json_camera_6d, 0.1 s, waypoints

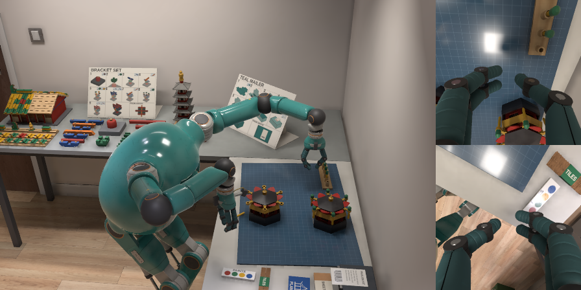R 31 283 1698, 4 87 50, 45 43 -78, 20, tips 0 -19 146, 12 18 147, -12 18 147. L 413 89 2064, 3 87 49, 100 1 -9, 17, tips 0 18 146, 12 -17 146, -12 -17 146. Base. Camera 2008, -3 -87 -50
{"right": {"position": [0.031, 0.283, 1.698], "rotation": [0.892, -0.254, 0.374, 0.450, 0.428, -0.783], "gripper": 0.020, "thumb": [0.000, -0.019, 0.146], "index": [0.012, 0.018, 0.147], "middle": [-0.012, 0.018, 0.147]}, "left": {"position": [0.413, 0.089, 2.064], "rotation": [0.080, -0.494, 0.865, 0.996, 0.011, -0.086], "gripper": 0.017, "thumb": [0.000, 0.018, 0.146], "index": [0.012, -0.017, 0.146], "middle": [-0.012, -0.017, 0.146]}, "base": [0.000, 0.000, 0.000]}

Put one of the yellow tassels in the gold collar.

{"right": {"position": [0.031, 0.283, 1.698], "rotation": [0.892, -0.253, 0.374, 0.450, 0.428, -0.783], "gripper": 0.020, "thumb": [0.000, -0.018, 0.146], "index": [0.012, 0.018, 0.147], "middle": [-0.012, 0.018, 0.147]}, "left": {"position": [0.472, 0.087, 2.109], "rotation": [0.081, -0.502, 0.861, 0.996, 0.004, -0.092], "gripper": 0.018, "thumb": [0.000, 0.018, 0.146], "index": [0.012, -0.017, 0.146], "middle": [-0.012, -0.017, 0.146]}, "base": [0.000, 0.000, 0.000]}
